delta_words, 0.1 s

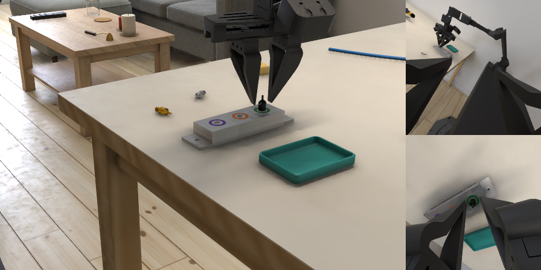R 77 234 658, 0 100 0, 94 0 35, 22. L -328 49 768, 76 12 -64, -59 -29 -76, 66. Camera 275, 0 40 92, 100 0 0

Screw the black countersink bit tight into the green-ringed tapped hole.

R down 1 ccw 23 L right 0 tipaway 0
